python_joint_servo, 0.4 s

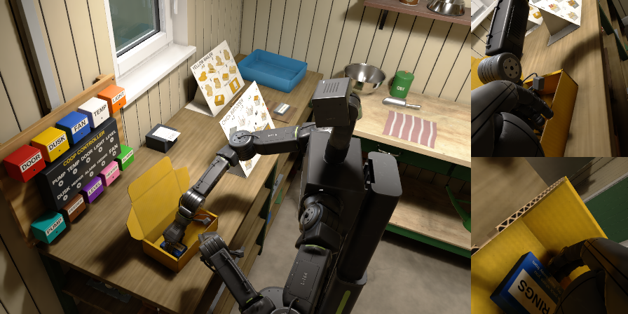R joints 72 6 -101 70 64 -35 3, 547 112 17, 16 -6 -98, 36 93 0, 58, tips 13 2 105, 20 72 105, 6 73 105, -8 35 47, -18 35 43. L joints 32 79 -42 130 97 -50 -30, 378 202 161, 4 -10 -99, -34 93 -10, 54, tips 13 -9 105, 17 -76 106, 3 -76 106, -10 -77 102, -26 -94 82. Torso joints 795. Base. Camera 221 958 1210, 11 -76 -64, -98 -19 6
right.servo_j([1.248, 0.111, -1.767, 1.215, 1.122, -0.602, 0.047])
right.gripper.move(0.058)
right.move_thumb(0.013, 0.002, 0.105)
right.move_index(0.020, 0.072, 0.105)
right.move_middle(0.006, 0.073, 0.105)
right.move_ring(-0.008, 0.035, 0.047)
right.move_little(-0.018, 0.035, 0.043)
left.servo_j([0.554, 1.376, -0.731, 2.276, 1.685, -0.872, -0.529])
left.gripper.move(0.054)
left.move_thumb(0.013, -0.009, 0.105)
left.move_index(0.017, -0.076, 0.106)
left.move_middle(0.003, -0.076, 0.106)
left.move_ring(-0.010, -0.077, 0.102)
left.move_little(-0.026, -0.094, 0.082)
torso.move(0.795)
base.move(0.000, 0.000, 0.000)

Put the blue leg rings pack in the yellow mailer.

right.servo_j([1.250, 0.114, -1.766, 1.219, 1.122, -0.604, 0.048])
right.gripper.move(0.068)
right.move_thumb(0.012, -0.001, 0.105)
right.move_index(0.020, 0.080, 0.105)
right.move_middle(0.005, 0.079, 0.105)
right.move_ring(-0.008, 0.034, 0.052)
right.move_little(-0.018, 0.033, 0.049)
